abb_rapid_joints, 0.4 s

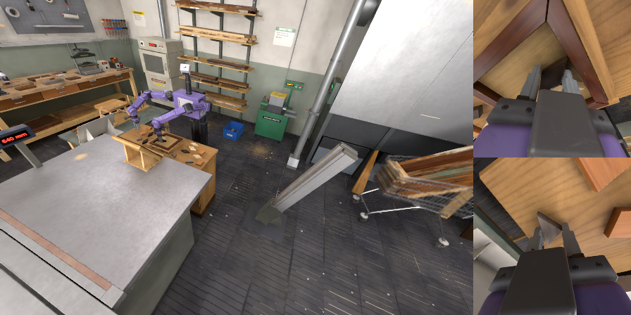R joints 51 83 117 101 55 95 3, 450 -463 27, 1 0 -100, 25 97 0, 37. L joints 106 -6 52 66 -35 -75 33, 531 -53 44, 0 0 -100, -71 -70 0, 43. Torso joints 740. Base. Camera 1637 1173 1115, -73 -24 -64, -39 92 10
T_ROB_R: MoveAbsJ [51.1,83.2,117.3,100.8,54.7,94.9,3.3], vmax, fine, tool0;
T_ROB_R: g_MoveTo 36.7;
T_ROB_L: MoveAbsJ [106.4,-5.9,51.7,66.3,-34.5,-74.5,33.2], vmax, fine, tool0;
T_ROB_L: g_MoveTo 43.1;
Set_torso [740.4];
Set_base [0.0,0.0,0.0];

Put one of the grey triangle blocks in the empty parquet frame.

T_ROB_R: MoveAbsJ [55.7,80.0,117.6,105.7,50.3,103.1,5.6], vmax, fine, tool0;
T_ROB_R: g_MoveTo 27.1;
T_ROB_L: MoveAbsJ [110.6,3.2,52.5,75.7,-36.7,-74.2,30.6], vmax, fine, tool0;
